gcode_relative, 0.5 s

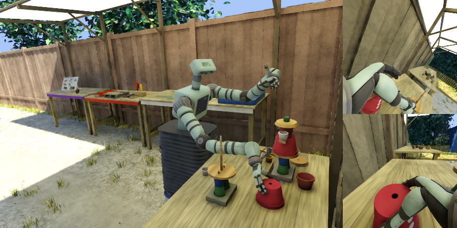R 716 -509 79, 70 -13 -71, -18 -98 0, 81, tips 13 -16 100, 18 91 103, 4 89 105. L 607 -120 479, -48 -84 -26, -87 50 0, 66, tips 13 0 104, 18 -78 105, 3 -78 105. Base. Camera 887 -1480 728, -56 78 -28, 83 56 -8

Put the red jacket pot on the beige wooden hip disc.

T1 G91 G1 X0.0 Y0.0 Z0.0 A0.0 B0.0 C0.0 S72.9
T1 M100 (thumb) 0.2 29.9 3.9
T1 M100 (index) -0.5 -21.9 5.3
T1 M100 (middle) 0.1 -9.7 0.5
